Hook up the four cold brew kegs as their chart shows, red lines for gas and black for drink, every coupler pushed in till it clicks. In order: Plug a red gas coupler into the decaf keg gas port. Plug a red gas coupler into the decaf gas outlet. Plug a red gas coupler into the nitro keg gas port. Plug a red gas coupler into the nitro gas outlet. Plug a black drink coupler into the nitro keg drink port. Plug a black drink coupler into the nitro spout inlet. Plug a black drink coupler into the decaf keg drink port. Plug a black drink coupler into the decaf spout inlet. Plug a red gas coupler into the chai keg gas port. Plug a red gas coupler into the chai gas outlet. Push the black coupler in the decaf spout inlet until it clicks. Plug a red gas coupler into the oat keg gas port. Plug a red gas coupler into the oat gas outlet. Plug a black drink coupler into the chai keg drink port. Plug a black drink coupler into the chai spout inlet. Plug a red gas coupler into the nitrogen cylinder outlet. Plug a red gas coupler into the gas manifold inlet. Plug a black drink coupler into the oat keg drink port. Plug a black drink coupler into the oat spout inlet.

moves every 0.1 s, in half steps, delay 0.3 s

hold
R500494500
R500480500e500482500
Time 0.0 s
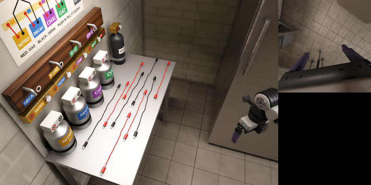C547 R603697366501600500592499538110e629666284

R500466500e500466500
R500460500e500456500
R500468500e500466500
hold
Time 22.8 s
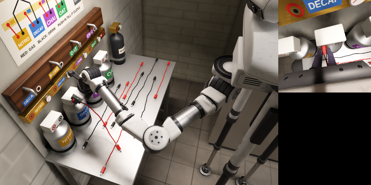C547 R415693416449584516531501595017e507670347

hold
hold
hold
R506498499500500497511
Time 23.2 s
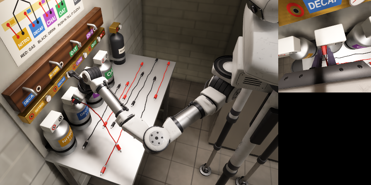C547 R415693416448584516531501595017e507670347

hold
hold
R506498499500500500500
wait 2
R507492497500508497500
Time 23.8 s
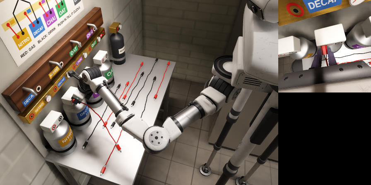C547 R415692416449585516531501595028e507670347

R520470492501520496500
R532454486502530494500
R539452486503536492500
R539464486501538491500e516486477
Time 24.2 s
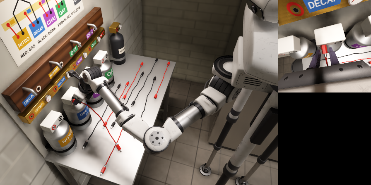C547 R416691415450585517534501594028e508669346

R538482488501540491500e513492482
R536496487501540491500e514502483
R535504488501540491500
R534506487499540492500
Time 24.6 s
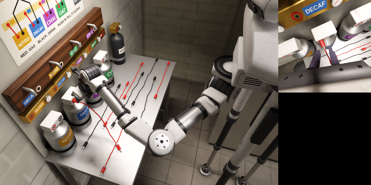C547 R424683413460587530556497583028e511666341

R534510487497540490500
R534510487497538490500
R534508487499538492500
R534508487499540492500
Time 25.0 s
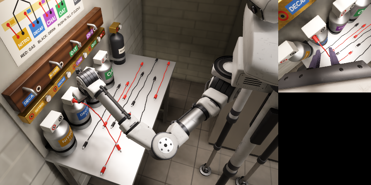C547 R431683410475588539576494564028e513668339

R534508487497540490500
R534508490496540492500e496490502
R534508490496540492500
R534508487496540492500e500480497
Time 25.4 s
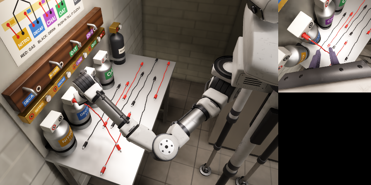C547 R438685407491590543591489541028e513669340

R534508487494540491500e502470494
R535508485493538493500e501458491
R534508487495538494500e500454493
R534508487493540495500e503450492
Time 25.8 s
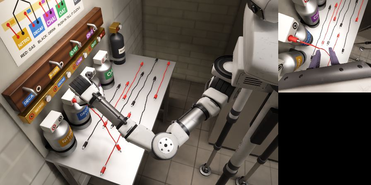C547 R445686405507591541598485515028e513665339

R534508487493540495500
R534510487492540494500
R531512487492540494500
R528514488493540495500
